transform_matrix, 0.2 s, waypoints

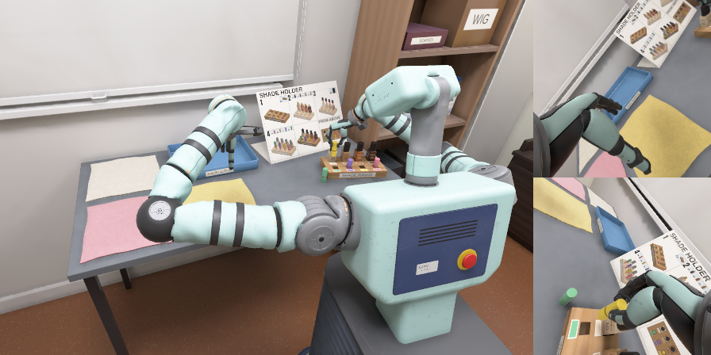R 625 -73 139, 0 0 -100, 68 74 0, 13, tips 12 26 104, 18 51 105, 4 52 105. L 451 364 231, 0 0 -100, -100 0 0, 81, tips 13 10 103, 18 -89 104, 3 -89 105. Base. Camera -341 476 707, 79 -23 -56, -25 -97 4
right matrix: -0.735 0.678 -0.001 0.625 0.678 0.735 0.005 -0.073 0.004 0.003 -1.000 0.139; gripper: 0.013; thumb: 0.012 0.026 0.104; index: 0.018 0.051 0.105; middle: 0.004 0.052 0.105
left matrix: -0.001 -1.000 -0.002 0.451 -1.000 0.001 -0.002 0.364 0.002 0.002 -1.000 0.231; gripper: 0.081; thumb: 0.013 0.010 0.103; index: 0.018 -0.089 0.104; middle: 0.003 -0.089 0.105
base: 0.000 0.000 0.000

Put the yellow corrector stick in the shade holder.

right matrix: -0.740 0.673 -0.004 0.617 0.673 0.740 0.003 -0.111 0.004 0.000 -1.000 0.138; gripper: 0.000; thumb: 0.014 0.037 0.101; index: 0.017 0.044 0.103; middle: 0.004 0.049 0.104
left matrix: 0.000 -1.000 -0.002 0.450 -1.000 0.000 -0.001 0.364 0.001 0.002 -1.000 0.231
